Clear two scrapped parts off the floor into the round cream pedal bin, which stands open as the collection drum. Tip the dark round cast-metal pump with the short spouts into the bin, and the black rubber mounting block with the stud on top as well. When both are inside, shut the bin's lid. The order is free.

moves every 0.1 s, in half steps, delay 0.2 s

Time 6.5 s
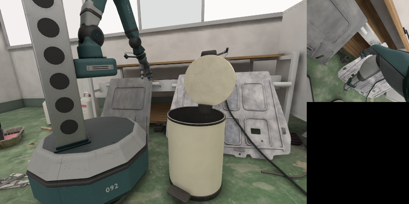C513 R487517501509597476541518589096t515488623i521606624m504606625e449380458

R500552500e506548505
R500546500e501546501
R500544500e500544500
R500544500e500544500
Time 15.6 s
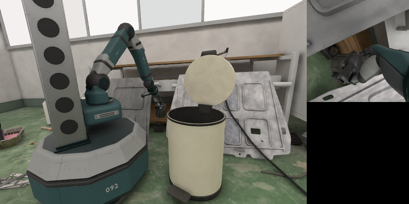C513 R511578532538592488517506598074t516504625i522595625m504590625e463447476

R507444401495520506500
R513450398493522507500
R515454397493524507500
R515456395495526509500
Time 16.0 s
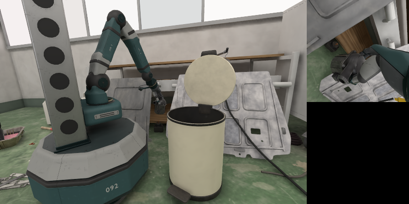C513 R510563512531593481530510595074t515504625i522595625m504591625e454436460

R514458393495528509500
R515458392493528510500
R515458392492528512500
R511456391492530514500
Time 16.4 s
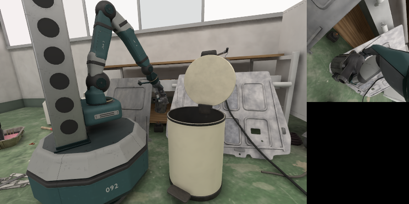C513 R512555491521594473546515587074t515504625i522595625m504591625e445431447

R508456391494532516500
R508454391492532517500
R510452392494534519500
R510448392494534519500
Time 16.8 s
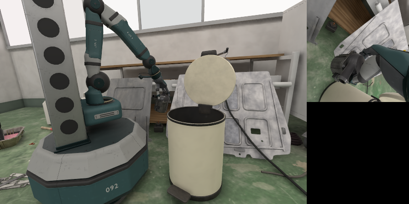C513 R512547469506594465562524575074t515504625i522595625m504591625e435429439

R514444393495534517500
R522442396498534514500
R532440400499532510500
R548444403499528501500
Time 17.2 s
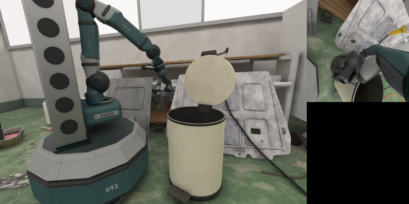C513 R513537448485592463574535558074t515504625i522595625m504591625e429429436

R560452405498526496500
R570464406498524493500
R574478408498520493500
R574490410497518492500t503537495i497471499m501488499
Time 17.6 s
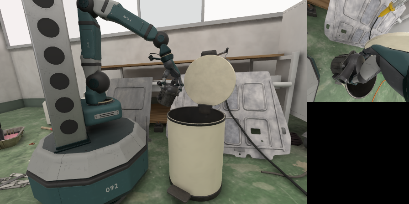C513 R521526430476591467584537540074t514504625i522595625m504591625e432429436

R570496412497516492500
R560498420497512492500
R551500430497510492500
R540500444497508492500
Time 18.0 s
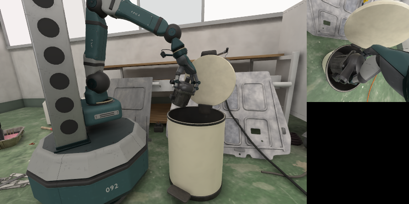C513 R536524412476592470590533528074t515504625i521595625m504591625e444430433

R529500456497506494500
R517498475
R507496490
hold
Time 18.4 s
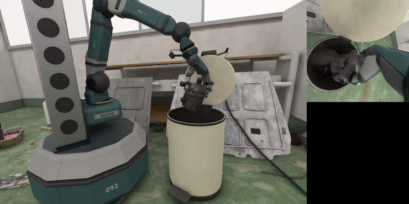C513 R544525401479593469593529522074t515504625i521595625m504591625e451432430

hold
R500512500
R501532499
R501552496501502501500
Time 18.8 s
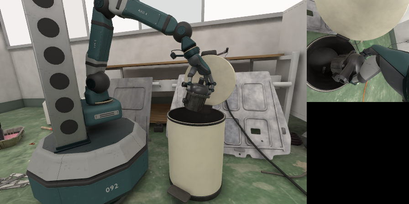C513 R545525399479593469593528521074t515504625i521595625m504591625e452432429

R503562494
R504580493
R504592493500502500500
R504598493
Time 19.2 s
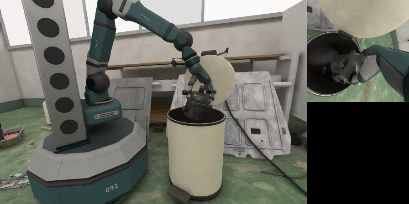C513 R545534398478593469594529521074t515504625i521595625m504591625e457434427

R502602491501502501500
R502602491501502501500
R504604493500502500500
R503602494
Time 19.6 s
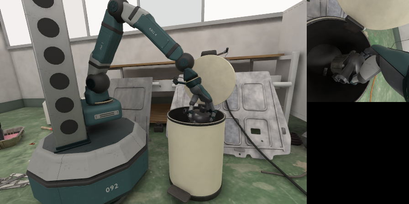C513 R546557396477593470594529519074t515504625i521595625m504591625e469440423

R501602496500502500500
R500600497
R501596499
R501584499
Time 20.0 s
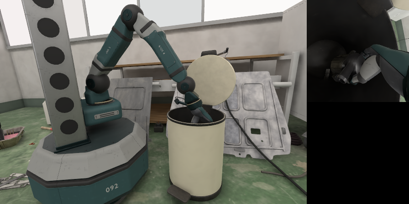C513 R546577394477593470594529518074t515504625i521595625m504591625e483451418

R500572500
R501554501
R500542503t501537495
R501532501
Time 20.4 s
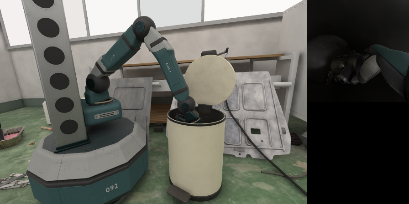C513 R546597393476593470594530518074t515504625i521595625m504591625e494463414

R500528503
R500514503
hold
hold
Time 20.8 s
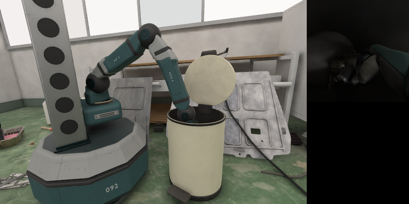C513 R546608393477593470594529518074t515504625i521595625m504591625e498470412

R501494501
hold
R501494501
R501492501
hold
R501494501
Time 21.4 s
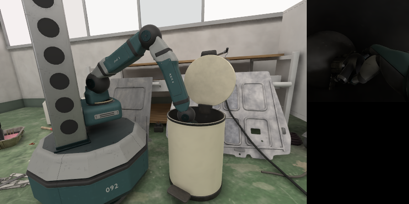C513 R546609394477593470594529518074t515504625i521595625m504591625e498470412

Rt500537495i499471499m502488499
hold
R500498500t500519499i499486501m501494500
Rt501500500i499500500m499500500
Rt501498500i499502500m499502500
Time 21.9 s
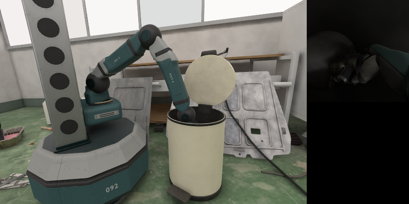C513 R546608394477593470594529518074t515504625i521595625m505591625e498470412

R500494503t500496500i500503500m500504500
Rt500488499i500507500m500510500
Rt500484498i500506500m500514500
R500498500t501486497i500505499m500510500
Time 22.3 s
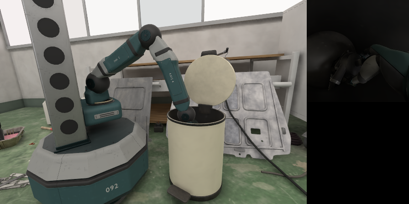C513 R546608394477593470594529518080t515501624i520597625m504593625e498470412

Rt501492497
R500490500t500501500
R500476500
R499456501501500501500t499504502
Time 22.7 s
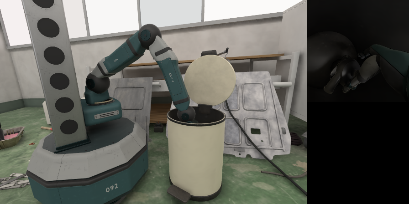C513 R546608394477593470594529518096t516484622i521604625m504606626e498470412

R496440502502502504500t500502501
R493424505503502508500
R490410507506504514500
R485404513509506519500
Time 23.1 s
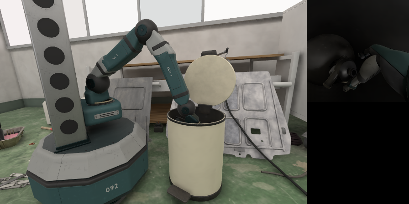C513 R546601394476593471594530518096t515487623i521605624m504606626e494463414

R481404518511508524500
R480410522509508522500
R484422523508508515500
R487436523505506510500
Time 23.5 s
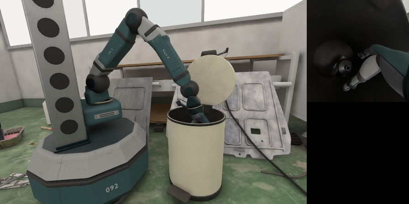C513 R542580397463590477590540516096t515488623i521605624m504606626e484452418

R490452520503504506500
R494468516
R498486509501502501500
hold
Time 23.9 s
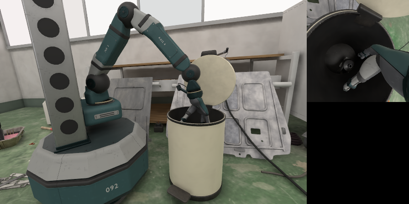C513 R539566402456588483587546514096t515488623i521605624m504606626e477445422

hold
hold
hold
hold
R500500497
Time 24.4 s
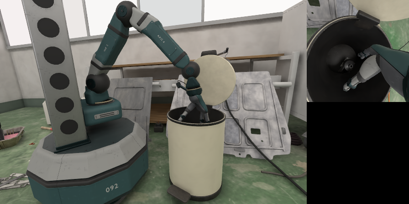C513 R539564403455588483587547514096t515488623i521605624m504606626e476444422

hold
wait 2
R496486510500502497500t500502501i500499501m500498500
R492468520
R487450529500504494500
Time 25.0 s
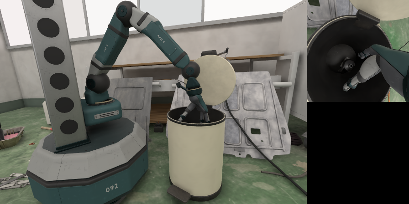C513 R539564403455588483587547514096t515488623i521605624m504606626e476444422

R482442538501506493500
R472432551501508490500
R463428561502508489500
R451430569504508487500
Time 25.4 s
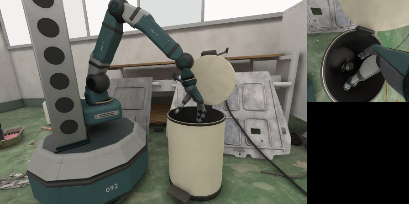C513 R536554410459590485590542511096t515490624i521604625m504605626e467438426

R442438572505508486500
R440454575505504486500
R441474576505500488500
R447494582505496491500
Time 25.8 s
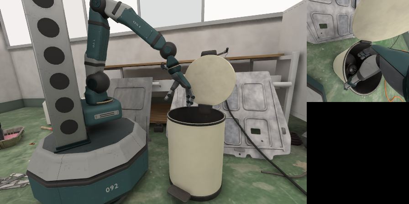C513 R525540424469594489594532507096t515490624i521604625m504605626e446431433

R456510587507492493500
R471522593507488493500
R486526598505484494500
R499528608505480494500
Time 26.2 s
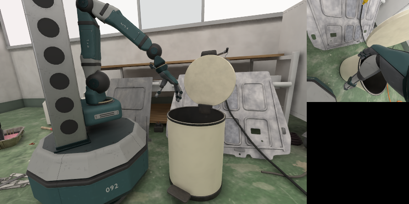C513 R515539440476597492596525512096t515490624i521604625m504605626e430429436

R505526616507476493500
R507524620507476493500
R507522620507476493500
R504522620508476494500
